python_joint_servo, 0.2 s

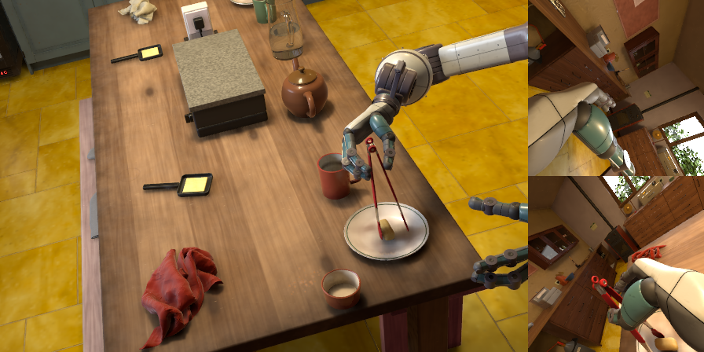R joints 88 46 -43 122 -124 45 -81, 746 1 224, 6 95 -31, 99 -8 -8, 26, tips 22 36 152, 30 82 154, 6 84 154. L joints 57 26 12 144 8 -80 114, 691 358 313, 92 -39 1, -39 -91 13, 119, tips 21 13 152, 30 -130 154, 6 -130 154. Torso joints 249. Camera 1119 1114 1153, -9 -78 -62, -96 23 -15
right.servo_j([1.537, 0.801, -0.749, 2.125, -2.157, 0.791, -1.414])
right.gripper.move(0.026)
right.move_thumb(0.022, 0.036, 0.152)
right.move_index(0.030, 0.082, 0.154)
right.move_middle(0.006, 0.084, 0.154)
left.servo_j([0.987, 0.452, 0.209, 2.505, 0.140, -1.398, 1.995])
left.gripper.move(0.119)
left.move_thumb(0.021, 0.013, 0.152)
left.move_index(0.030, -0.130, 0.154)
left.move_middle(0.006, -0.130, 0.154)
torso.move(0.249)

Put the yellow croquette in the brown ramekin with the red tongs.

right.servo_j([1.536, 0.801, -0.749, 2.128, -2.159, 0.792, -1.412])
right.gripper.move(0.002)
right.move_thumb(0.024, 0.054, 0.147)
right.move_index(0.030, 0.070, 0.151)
right.move_middle(0.006, 0.078, 0.152)
